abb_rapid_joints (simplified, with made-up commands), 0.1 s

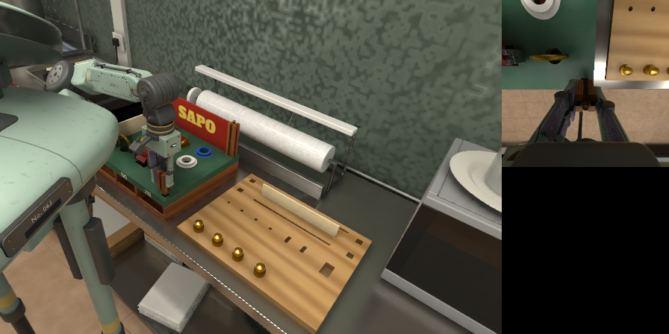R joints -30 113 47 134 -136 -100 -90, 377 -184 146, 0 -1 -100, -47 -88 1, 27. Torso joints 616. Base. Camera -261 -468 704, 80 7 -59, 17 -98 11
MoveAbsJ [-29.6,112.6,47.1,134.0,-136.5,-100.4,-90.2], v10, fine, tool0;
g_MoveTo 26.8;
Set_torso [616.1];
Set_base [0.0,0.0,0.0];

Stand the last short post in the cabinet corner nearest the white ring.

MoveAbsJ [-29.6,112.5,47.3,134.2,-136.3,-100.2,-90.3], v10, fine, tool0;
g_MoveTo 16.8;
Set_base [0.0,-0.1,0.0];
